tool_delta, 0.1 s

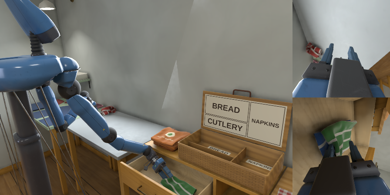R 83 860 1145, 57 57 -59, 40 -82 -41, 50. L -507 616 1770, 18 91 38, -68 39 -62, 49. Base. Camera 1547, -2 27 96, 100 7 0

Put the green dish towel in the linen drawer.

R500502504 B500500500
